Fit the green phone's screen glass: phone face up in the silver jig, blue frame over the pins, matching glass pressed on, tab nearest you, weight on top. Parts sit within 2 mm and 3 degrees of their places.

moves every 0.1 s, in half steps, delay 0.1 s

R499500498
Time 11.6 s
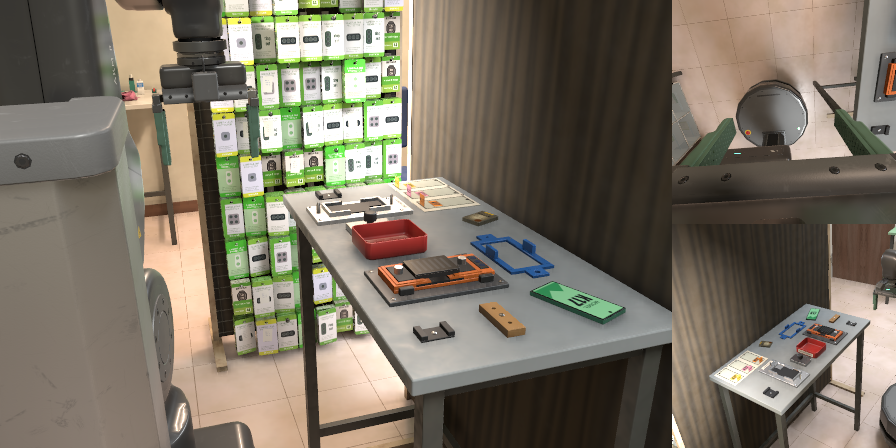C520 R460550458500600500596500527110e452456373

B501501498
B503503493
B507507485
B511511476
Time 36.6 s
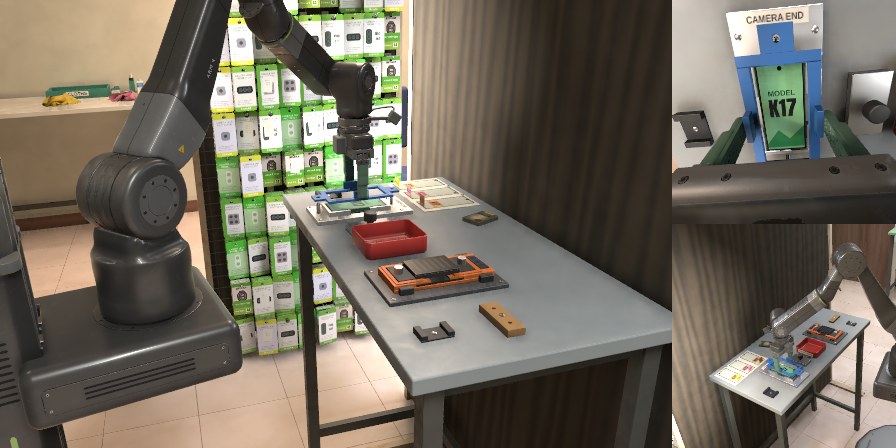C520 R512596563500600500529500404082e462475515

R499518498
R499514498
R499514498
R499514498
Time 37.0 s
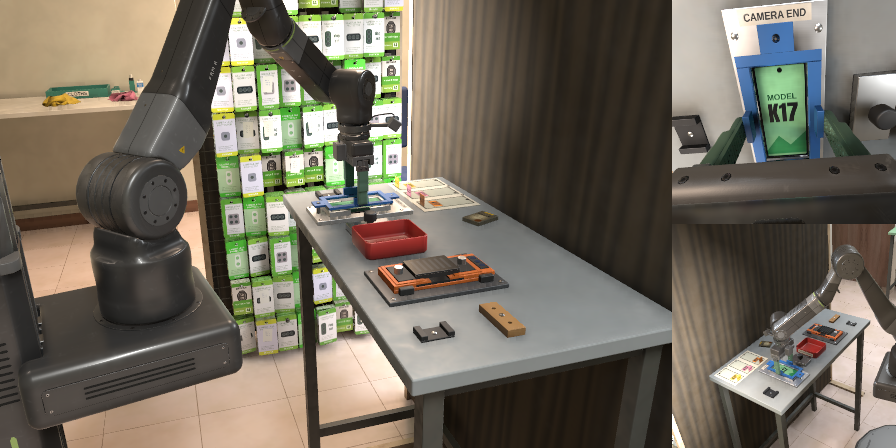C520 R512599563500600500529500404082e463477517

hold
hold
R499502496500500500513
hold
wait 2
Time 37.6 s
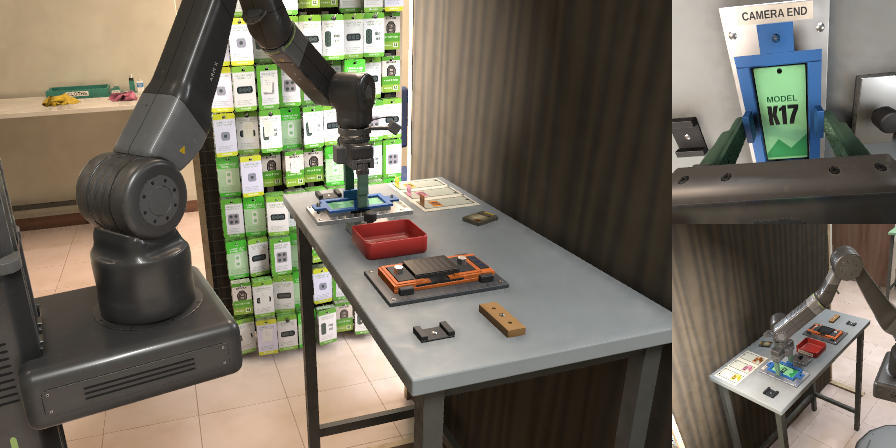C520 R512601563500600500529500404082e464478518

R499498498
hold
R499494498
R499476498
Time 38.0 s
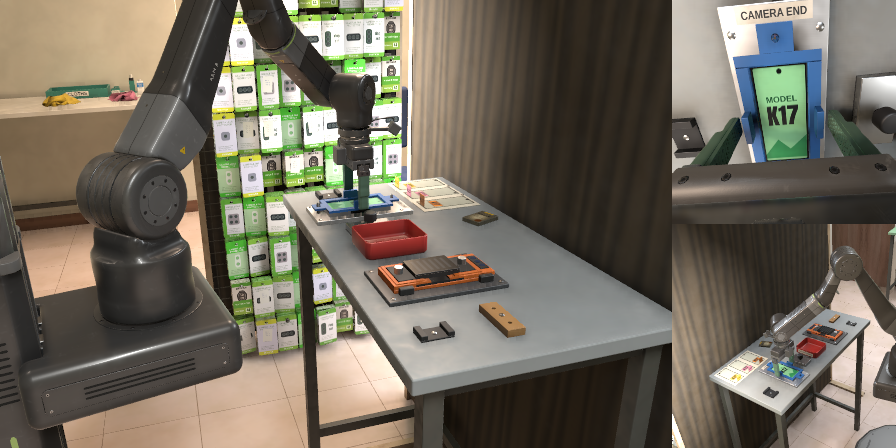C520 R512601563500600500529500404095e464478518

R504456499502496499500
R520452502500474500500
R539462508500450500500
R553480512500436500500
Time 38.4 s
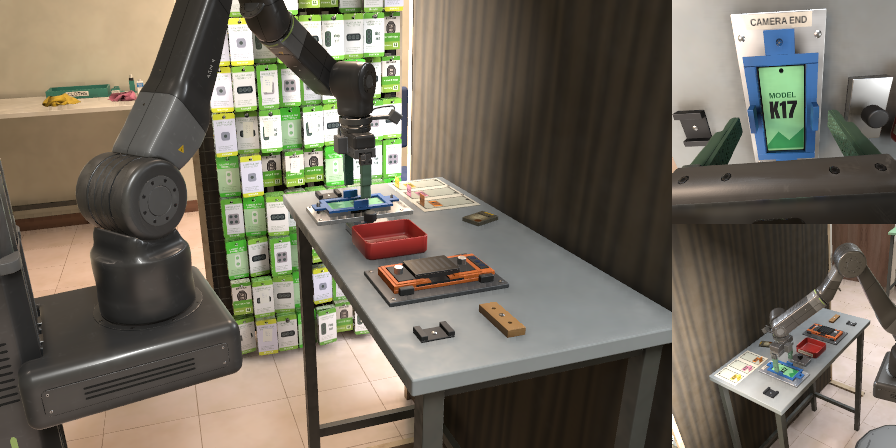C520 R513595563501600500532500405095e463476515

R557492514500430500500
R557498514500426500500
R558498513500426500500
R558498513500426500500
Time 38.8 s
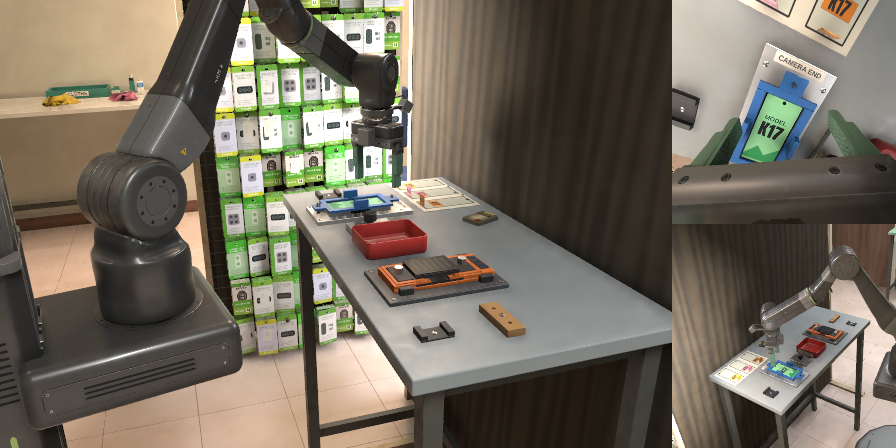C520 R524592566500600500572500431095e469479517

R557498514500426500500
R557498514502426499500
R557498514502428499500
R553504512502436499500
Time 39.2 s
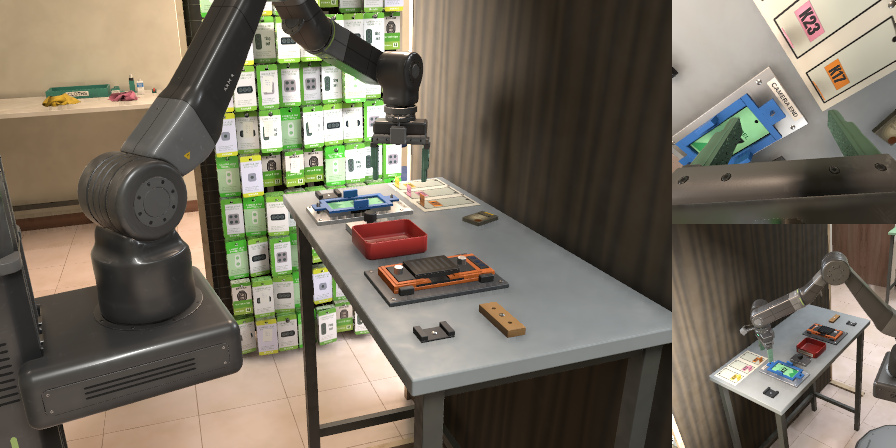C520 R538592570500600500599500485095e476486520

R544510511499446498500
R533516507499464498500
R521520504500482500500
R510514500502494499500
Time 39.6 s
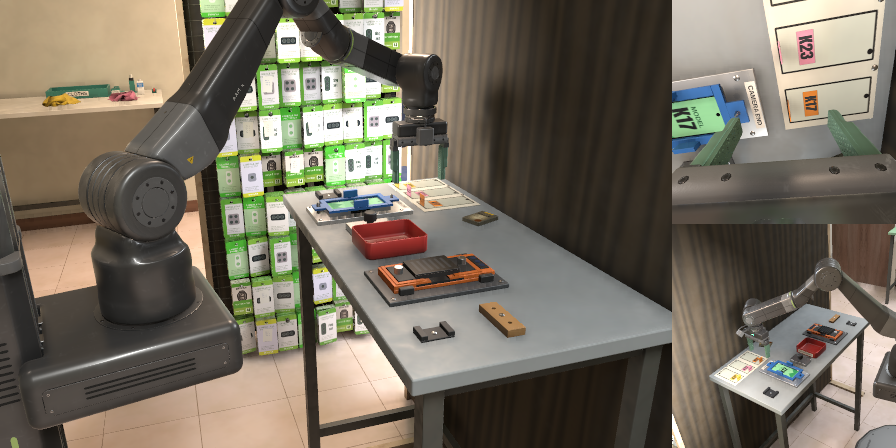C520 R548594573500600500597500524095e482493523

hold
R499498498
hold
hold
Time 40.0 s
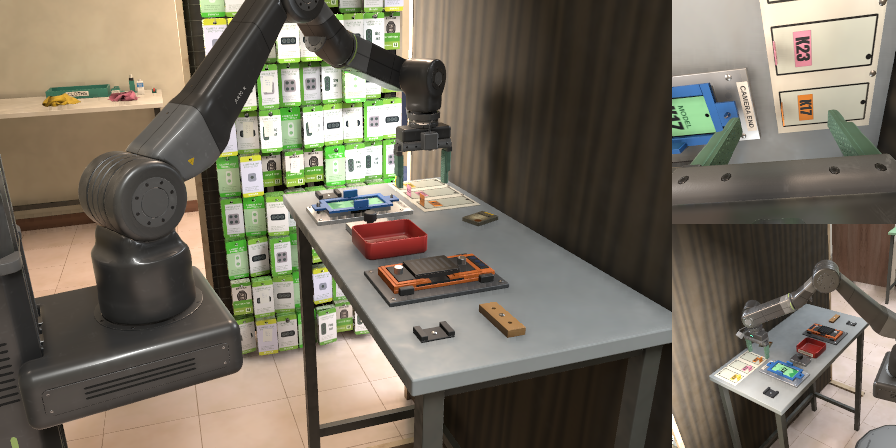C520 R549596573500600500596500527095e483494524

hold
R498506494500498500460
R499514488500496500460
R499520488500498500460
R498520491
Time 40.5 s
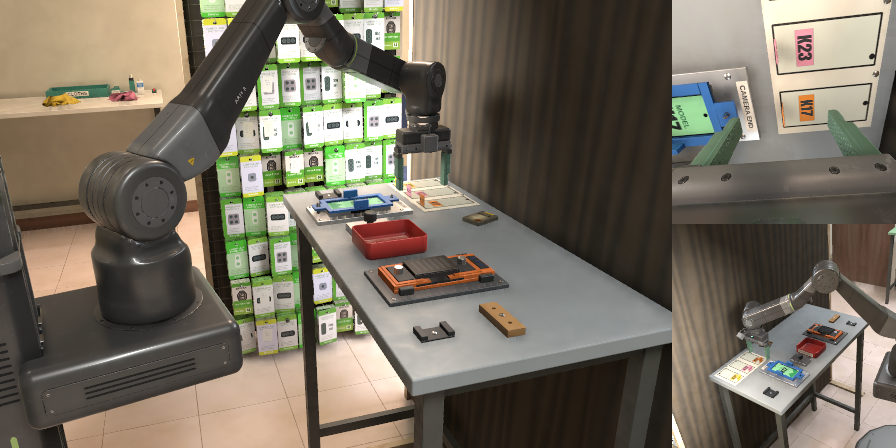C520 R549597572500600500596500528095e484494524

R498520494500500500460
R500520497500498500463
R499522498
R499520498
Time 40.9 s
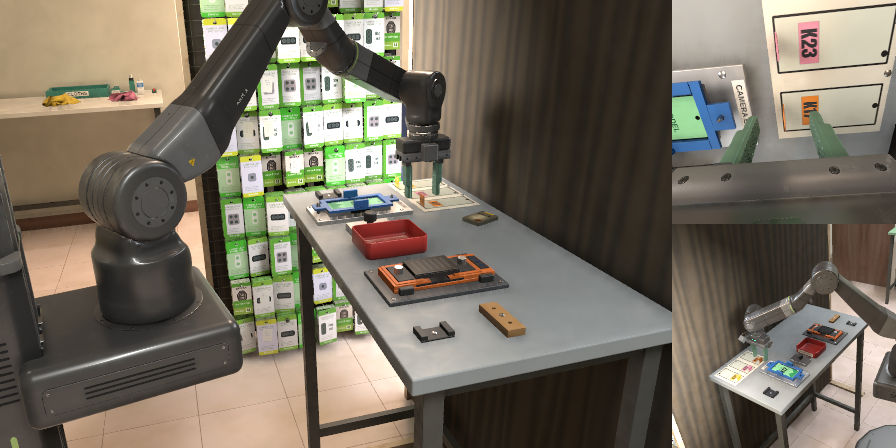C520 R549602571500600500596500529055e485496524

R499510498
hold
R499498498
hold
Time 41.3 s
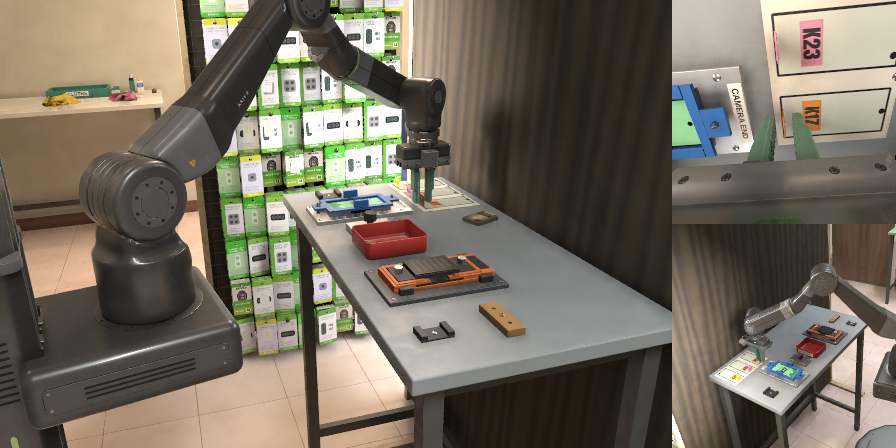C520 R549605572500600500596500529018e485497525

hold
hold
R500498497500500500482
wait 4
R499498498
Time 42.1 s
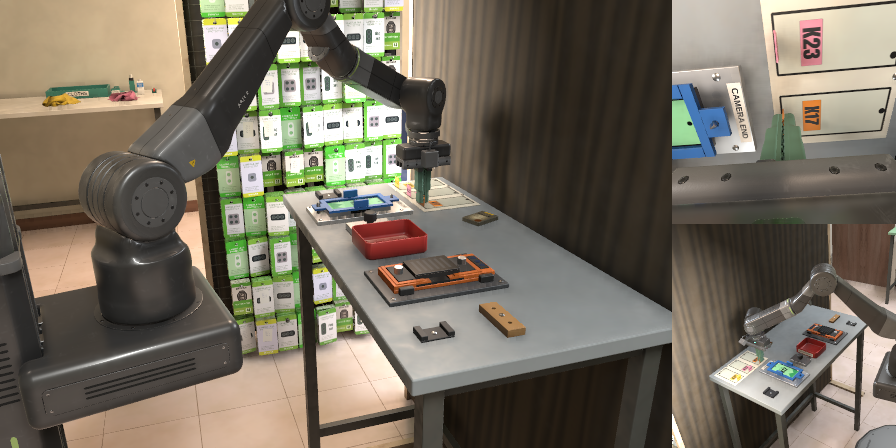C520 R549605571500600500596500529001e486497525

R499488498
R499470498
R488448494
R469432489
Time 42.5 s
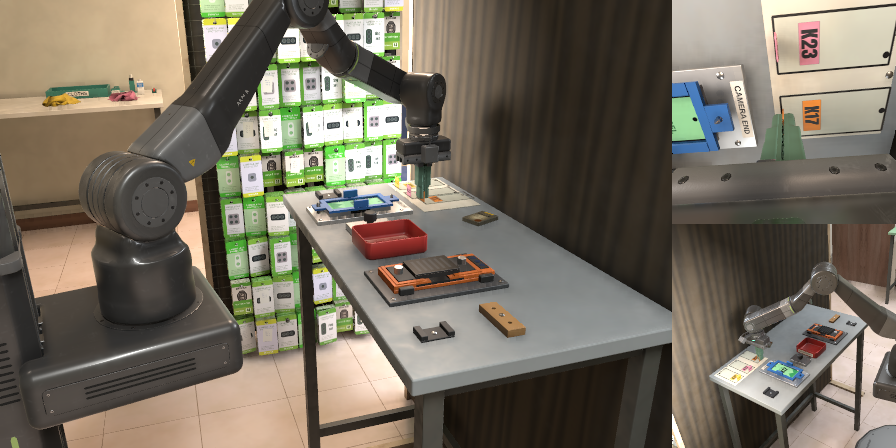C520 R549601572500600500596500529000e485496525

R439436484
R409460477
R390484472
R383494469
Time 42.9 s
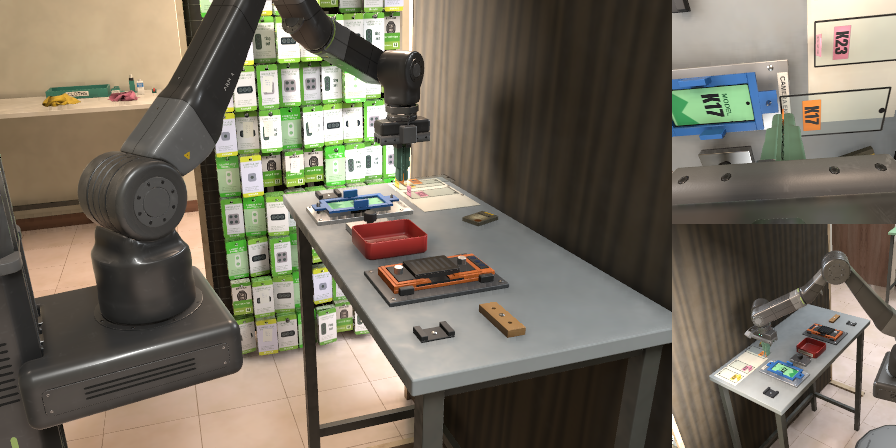C520 R534591568500600500596500529000e475484519

R384498468
R387500469
R398502473
R414506478
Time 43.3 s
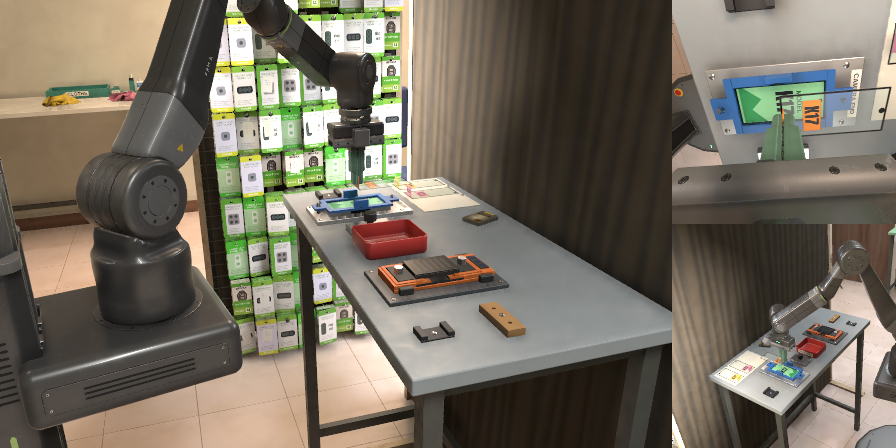C520 R513591563501600500596499529000e461474513

R438514482
R462518487
R481516492
hold
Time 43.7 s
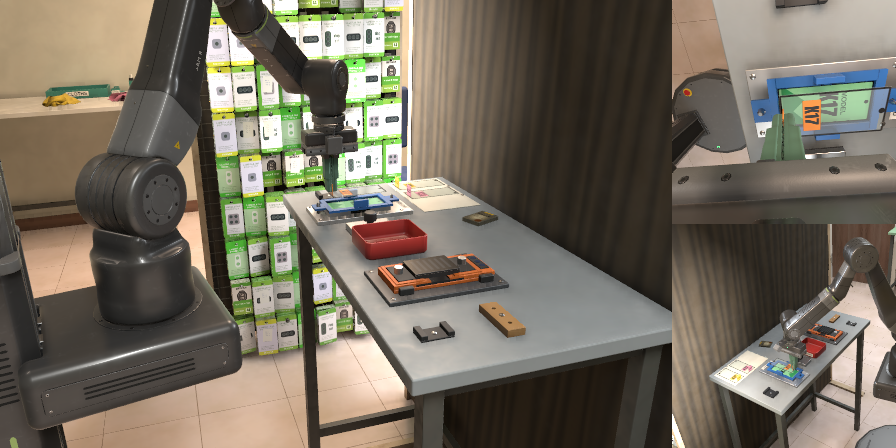C520 R499594559500600500596500529000e454470510

hold
R499498498
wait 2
R500508497
R500518497
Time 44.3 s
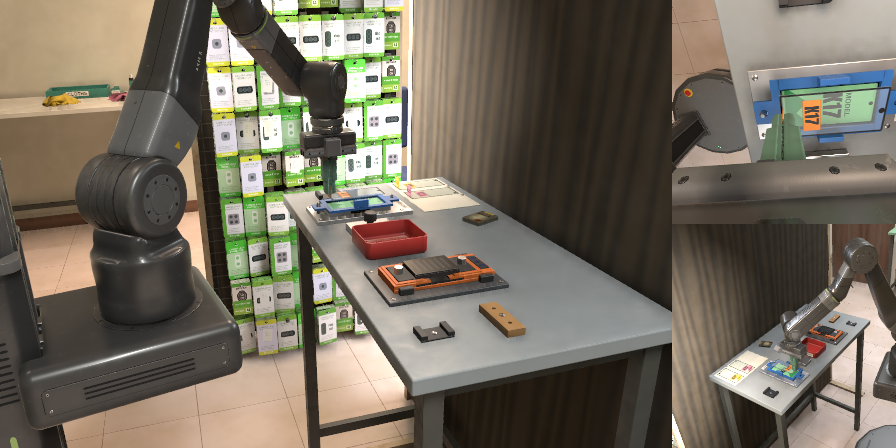C520 R498595559500600500596500529000e454470511

R502522499
R502518499
R500514497
R499510498
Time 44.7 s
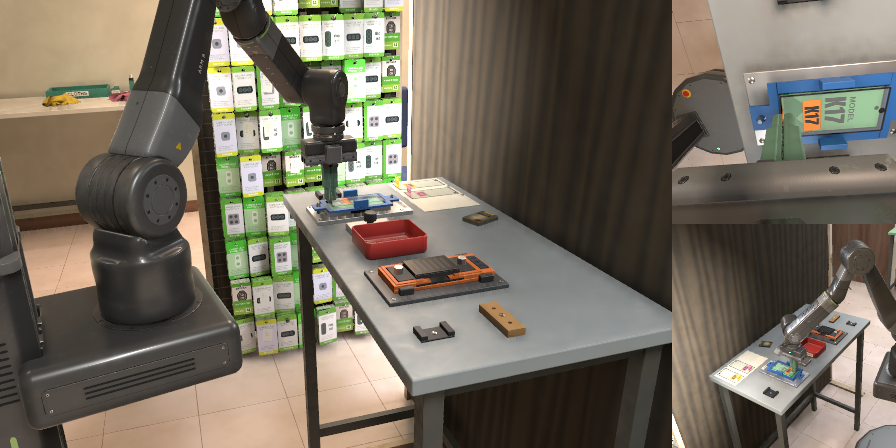C520 R498599559500600500596500529000e456472513

R499506498
hold
hold
R500500497500500500518
hold
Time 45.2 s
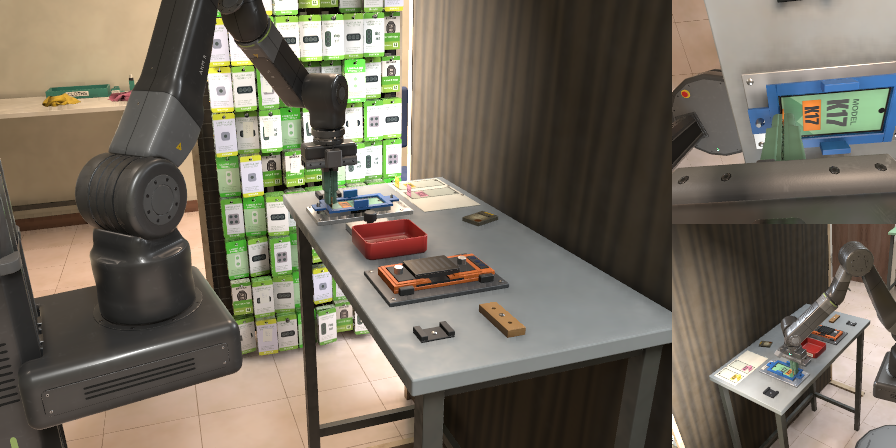C520 R498600559500600500596500529000e456473514

hold
hold
R499498498
hold
R499488498
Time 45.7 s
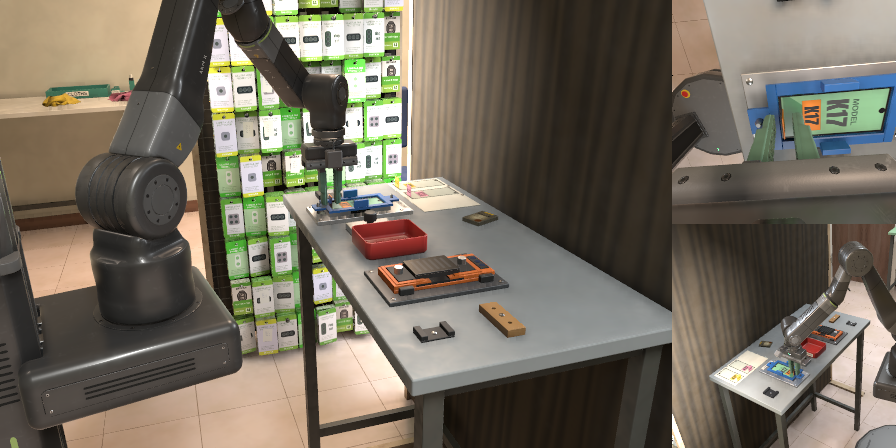C520 R499601559500600500596500529018e456473514

R500472497
R514464502
R535468509
R552486515
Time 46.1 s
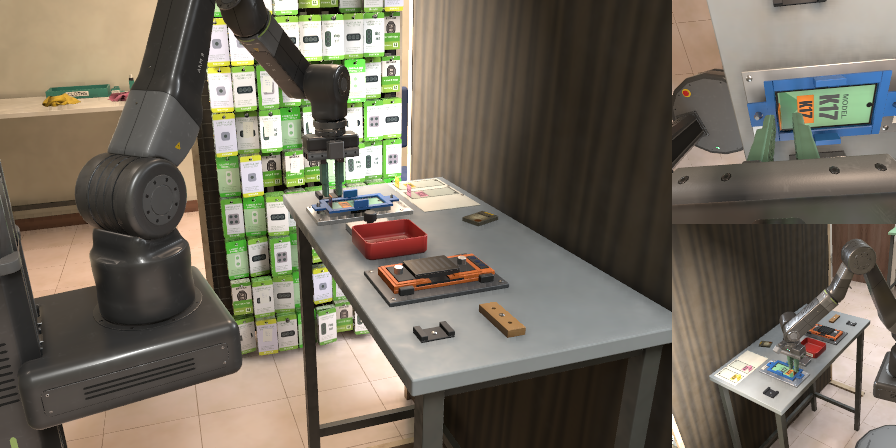C520 R501595560500600500596500529018e455471512

R558506516
R547524512
R526536508
R510534503502500499500
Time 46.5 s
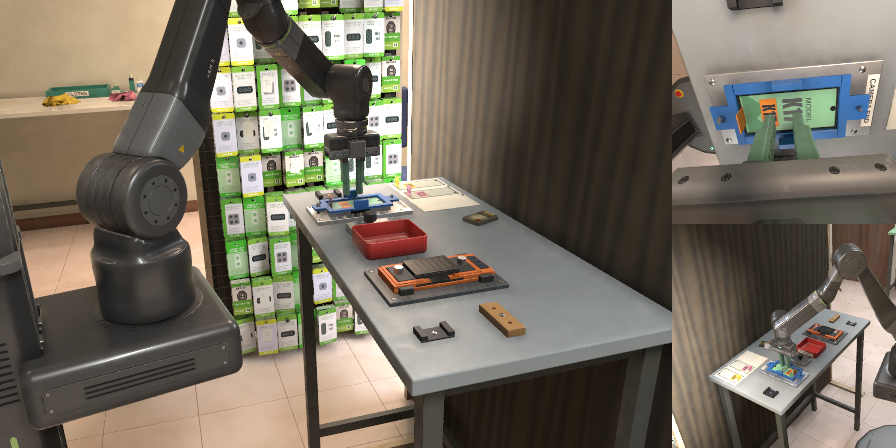C520 R511598563500600499596500529018e462475515

R503524500
R500514497
R500512497
R498510497
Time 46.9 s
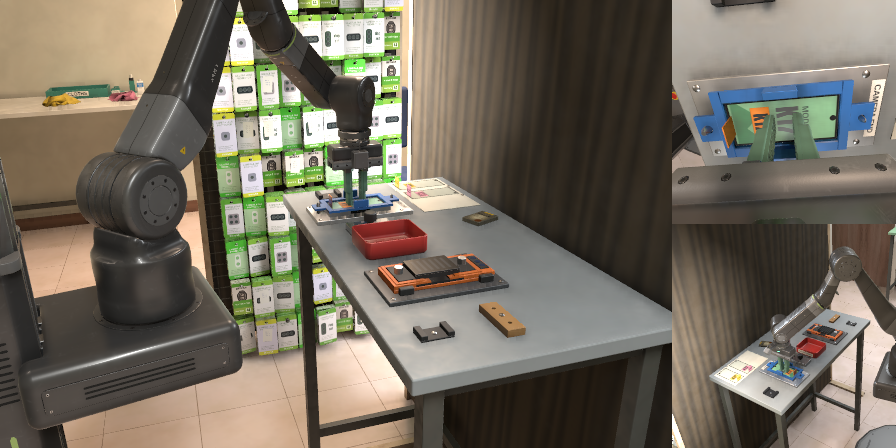C520 R512602563500600500596500529018e464478518

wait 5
R498500497
R498482497
R498464497
R499454498
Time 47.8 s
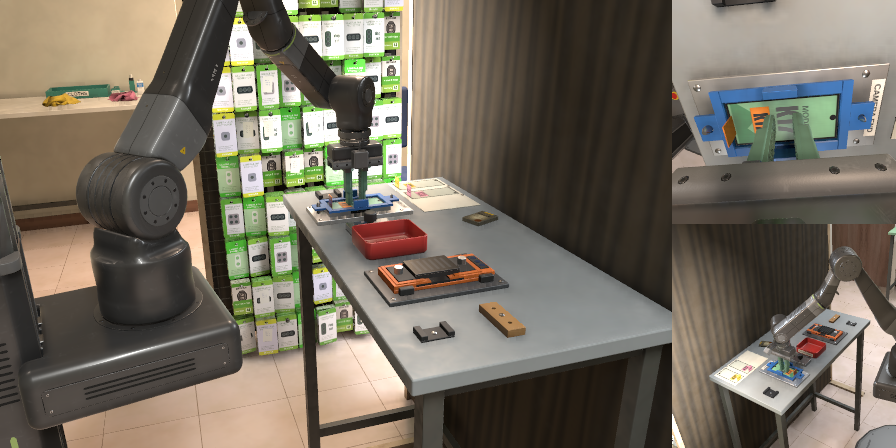C520 R512602563500600500596500529018e464478518

R499466498
hold
R500496497
hold
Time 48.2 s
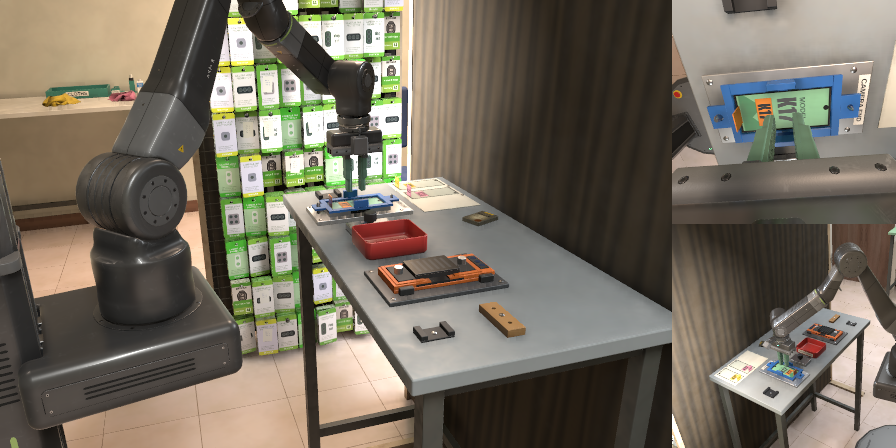C520 R512595563500600500596500529018e462475515

hold
R501486484500500500528
R506476465
R516478432
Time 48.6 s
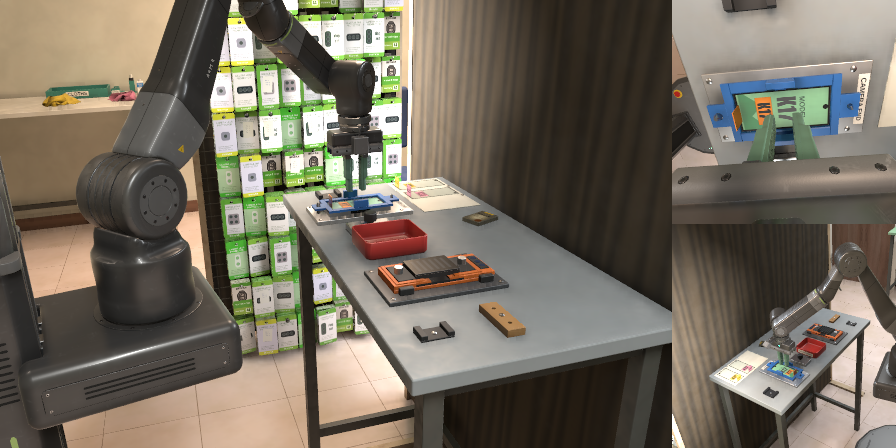C520 R512594563500600500596500529018e462475514

R524492403500498500500
R526502396
R522506407
R515512435
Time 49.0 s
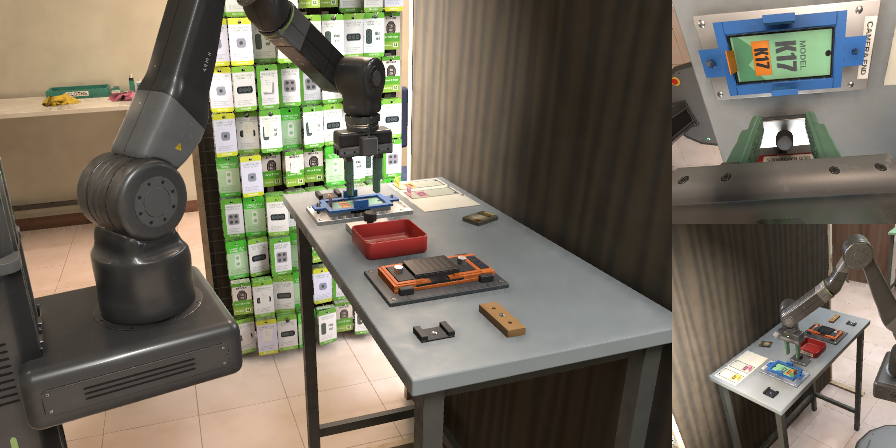C520 R517592545500600500596500530046e463470504

R508518461
R502512483
R499504493500500500500
hold
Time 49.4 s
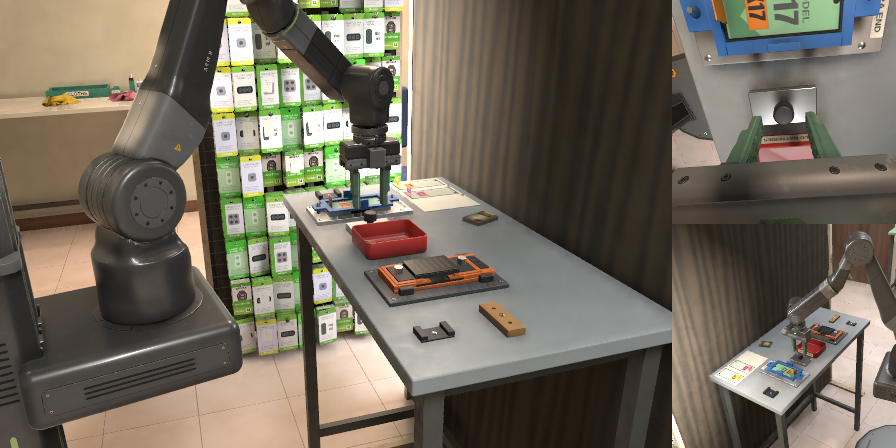C520 R519595536500600500595500530046e465469501

hold
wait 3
R498498501
hold
hold
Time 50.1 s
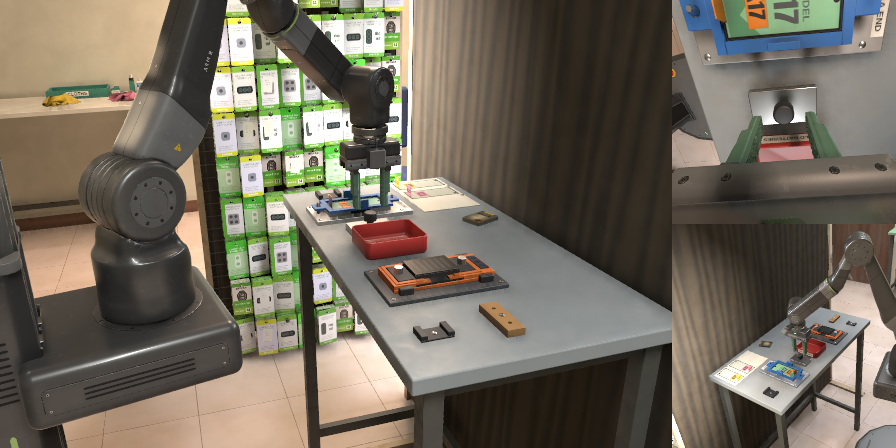C520 R519595536500600500595500530046e465469501

hold
R499510498
R499520498
R499526498
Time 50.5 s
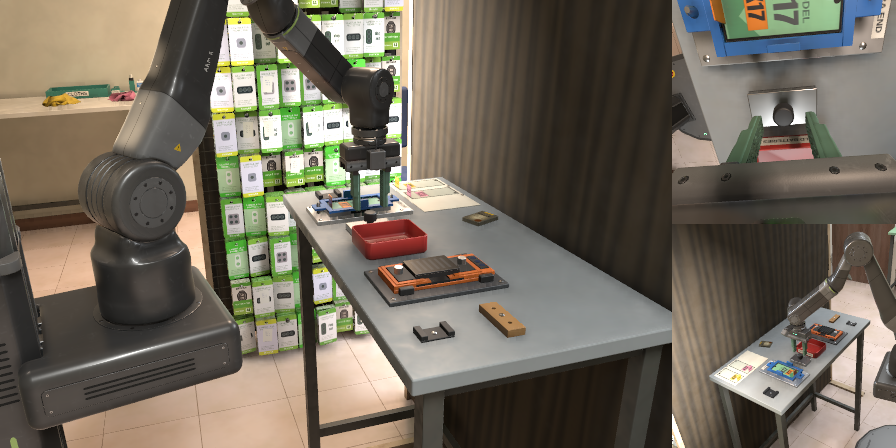C520 R519596536500600500595500530046e465470502

R499526498
R497524500
R497520500
R499510498
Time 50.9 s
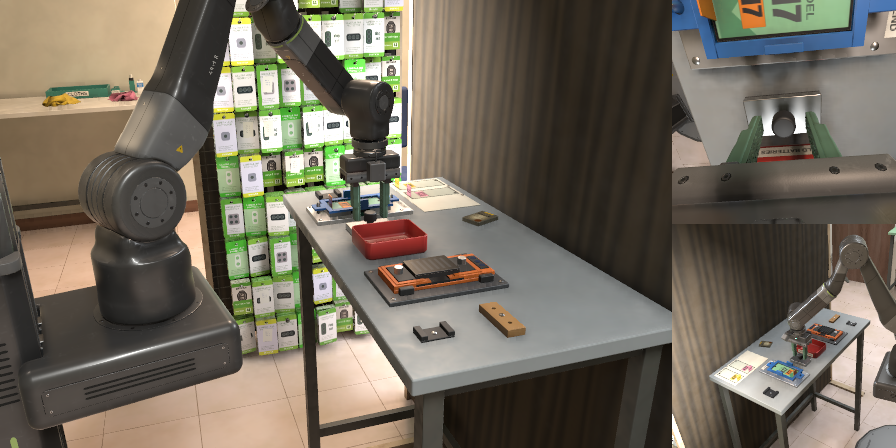C520 R519602536500600500595500530046e468472505

hold
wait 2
R499500498500500500460
R499500498500500500460
R499498498500500500460
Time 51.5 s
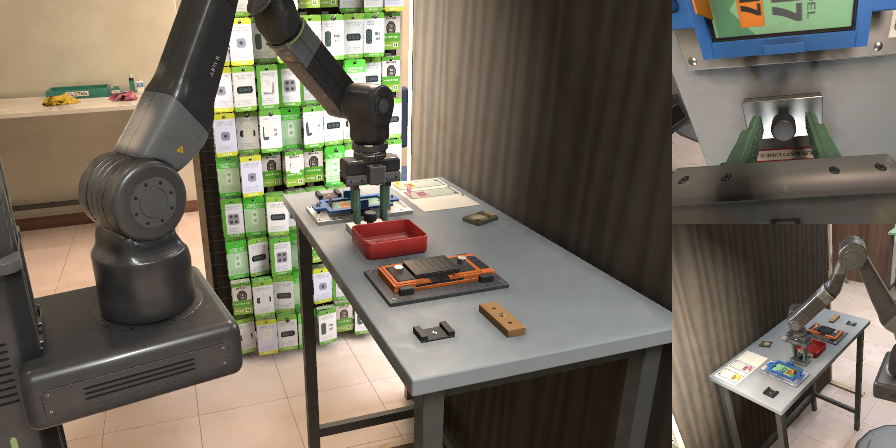C520 R519603536500600500595500530046e468473505

R499498498500500500461
R499498498
hold
R499488498
R499470498
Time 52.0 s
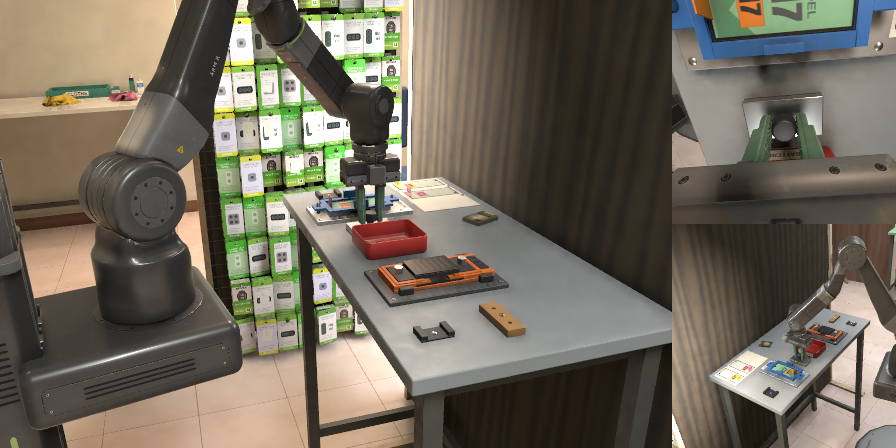C520 R519603536500600500595500530025e468473505

R495446509
R492422529
R486428557
R479456587
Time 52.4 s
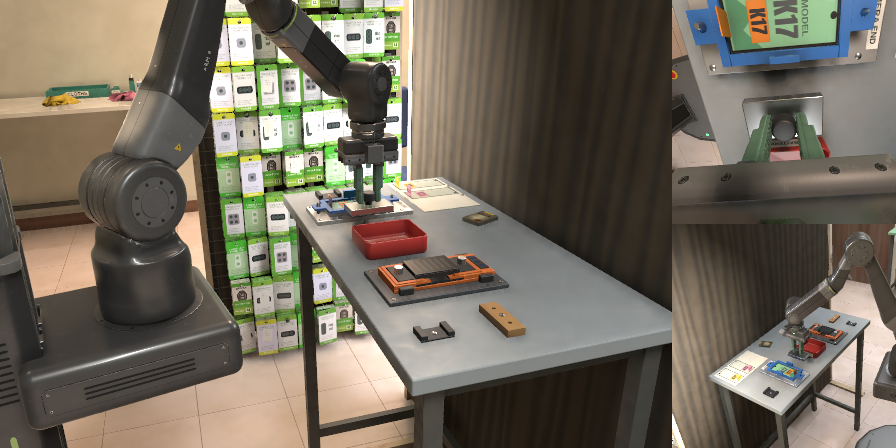C520 R518591540500600500595500530025e464469502

R476484600502502499500
R477498588
R483504563
R491510540
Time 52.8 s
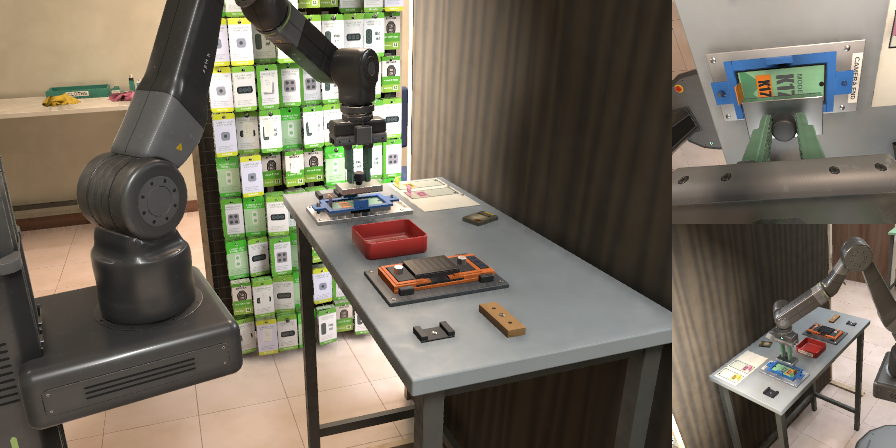C520 R513589559500600500596500529025e460471509

R495510519
R496504505
hold
hold
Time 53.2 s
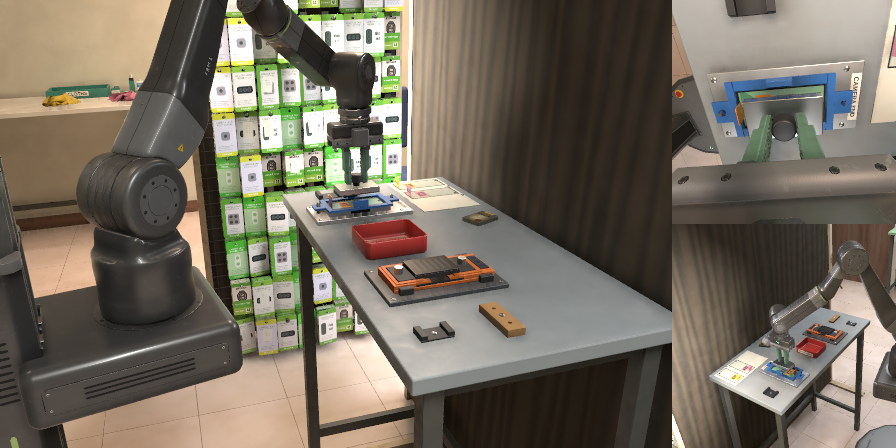C520 R512591564500600500596499529025e461474513

hold
hold
hold
R499496496
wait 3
R500506497
R500516497
